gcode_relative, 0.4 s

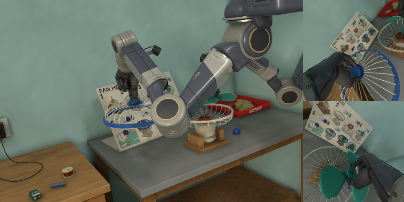R 441 65 209, -1 0 -100, 100 -3 -1, 22, tips 16 21 124, 15 70 125, 7 45 62, -10 43 56, -22 42 51. L 443 411 270, 0 0 -100, -94 34 0, 33, tips 16 -22 124, 24 -71 126, 6 -71 125, -10 -43 56, -22 -42 51. Base. Camera -560 848 541, 86 -43 -25, -47 -87 -12

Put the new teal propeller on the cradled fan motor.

T1 G91 G1 X1.6 Y40.1 Z-0.6 A-0.3 B-0.1 C-4.4 S6.7
T2 G91 G1 X-0.1 Y0.3 Z-0.1 A0.0 B0.0 C0.0 S18.5
